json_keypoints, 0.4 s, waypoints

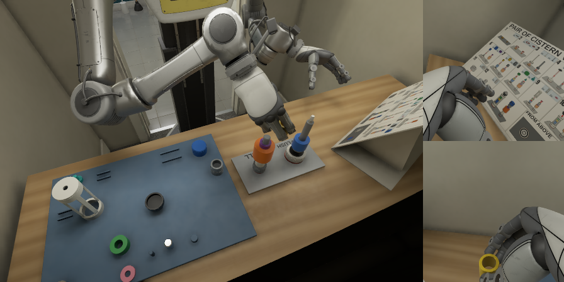R 578 59 226, 10 51 -86, 98 -19 0, 22, tips 15 31 134, 25 71 135, 6 69 135, -11 47 60. L 399 362 133, 89 -6 -46, -7 -100 0, 104, tips 9 10 133, 25 -112 135, 6 -113 135, -11 -113 131. Base. Camera 845 -191 600, -59 18 -79, 33 94 -3
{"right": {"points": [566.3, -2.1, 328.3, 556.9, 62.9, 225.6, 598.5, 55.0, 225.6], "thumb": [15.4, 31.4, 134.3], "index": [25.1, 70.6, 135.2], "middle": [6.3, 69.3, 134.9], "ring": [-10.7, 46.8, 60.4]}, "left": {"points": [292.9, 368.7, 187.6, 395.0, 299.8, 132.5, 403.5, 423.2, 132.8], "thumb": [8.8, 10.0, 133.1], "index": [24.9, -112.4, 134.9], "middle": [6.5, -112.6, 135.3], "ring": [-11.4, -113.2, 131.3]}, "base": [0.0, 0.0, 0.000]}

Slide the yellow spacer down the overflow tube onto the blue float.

{"right": {"points": [555.9, 85.6, 348.5, 543.6, 148.8, 246.2, 571.0, 148.1, 246.2], "thumb": [12.4, 41.4, 131.1], "index": [24.6, 66.0, 134.2], "middle": [6.1, 64.4, 133.2], "ring": [-10.7, 46.9, 60.4]}, "left": {"points": [292.7, 369.3, 187.6, 394.8, 300.2, 132.6, 403.5, 423.6, 132.7], "index": [24.9, -112.5, 134.8]}}
